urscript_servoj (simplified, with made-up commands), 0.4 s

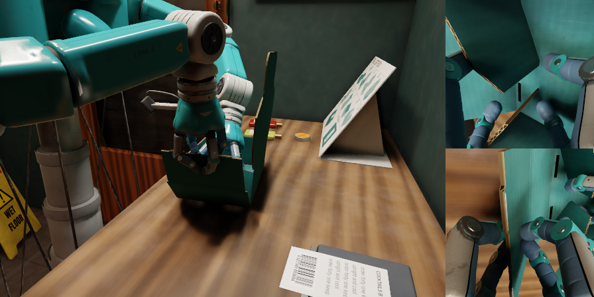R joints 49 44 -47 107 70 -93 19, 432 -182 122, 1 15 -99, 74 66 11, 7, tips 0 -11 119, 9 0 119, 0 9 119, -12 0 120. L joints 70 20 -88 76 97 -35 11, 438 -82 45, -3 -62 -78, -68 58 -44, 58, tips 0 36 122, 39 0 122, 0 -35 122, -34 0 121. Torso joints 480. Base. Camera 563 -654 340, -19 92 -35, 98 20 1
right: servoj([0.8465, 0.7712, -0.8208, 1.8608, 1.2143, -1.6313, 0.3314])
right: rq_move(241)
right: set_thumb([0.000, -0.011, 0.119])
right: set_index([0.009, 0.000, 0.119])
right: set_middle([0.000, 0.009, 0.119])
right: set_ring([-0.012, 0.000, 0.120])
left: servoj([1.2247, 0.3469, -1.5324, 1.3193, 1.6911, -0.6110, 0.1862])
left: rq_move(137)
left: set_thumb([0.000, 0.036, 0.122])
left: set_index([0.039, 0.000, 0.122])
left: set_middle([0.000, -0.035, 0.122])
left: set_ring([-0.034, 0.000, 0.121])
set_torso([0.480])
set_base([0.000, 0.000, 0.0000])

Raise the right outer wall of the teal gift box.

right: servoj([0.8567, 0.8219, -0.7380, 1.8965, 1.3005, -1.6741, 0.4312])
right: rq_move(193)
right: set_thumb([0.000, -0.021, 0.122])
right: set_index([0.021, 0.000, 0.122])
right: set_middle([0.000, 0.021, 0.122])
right: set_ring([-0.021, 0.000, 0.123])
left: servoj([1.3640, 0.3967, -1.5624, 1.4317, 1.6479, -0.7296, 0.3707])
left: rq_move(100)
left: set_thumb([0.000, 0.044, 0.123])
left: set_index([0.046, 0.000, 0.124])
left: set_middle([0.000, -0.046, 0.124])
left: set_ring([-0.044, 0.000, 0.123])
